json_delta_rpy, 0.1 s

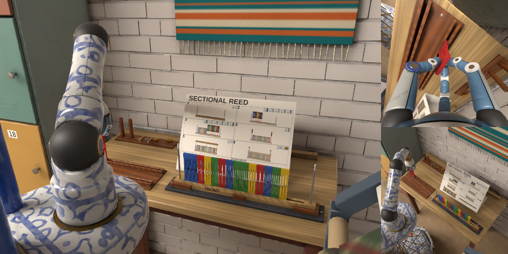R 388 455 121, -1 1 -100, 94 34 0, 10, tips 0 -16 147, 11 6 147, -9 6 148. Base. Camera -251 -632 664, 67 63 -39, 67 -74 -3

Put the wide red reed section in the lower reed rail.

{"arm": {"grip": 0.01, "thumb": {"thumb_x": 0.0, "thumb_y": 4.7, "thumb_z": -1.6}, "index": {"index_x": -5.5, "index_y": -3.1, "index_z": -2.2}, "middle": {"middle_x": 3.9, "middle_y": -2.2, "middle_z": -3.2}}}
